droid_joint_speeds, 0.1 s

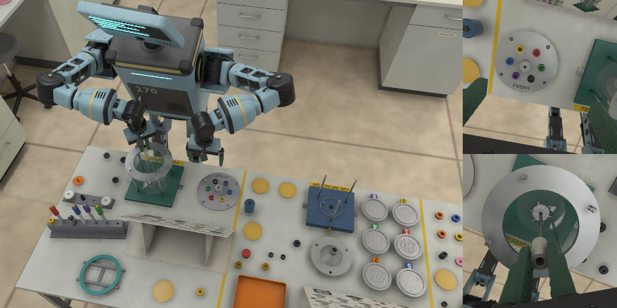R joints 123 12 -100 108 106 -79 55, 358 16 288, 0 1 -100, 61 -79 -1, 17. L joints 141 58 -119 121 -73 83 -123, 388 278 316, 0 0 -100, 0 -100 0, 110. Torso joints 486. Base. Camera 1214 542 1539, -58 -11 -81, -20 98 0

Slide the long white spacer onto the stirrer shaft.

[-0.05, -0.03, -0.09, 0.15, -0.15, 0.06, 0.17, 1.00, 0.00, 0.00, 0.00, 0.00, 0.00, 0.00, 0.00, 0.00, 0.000, 0.000, 0.000, 0.00]
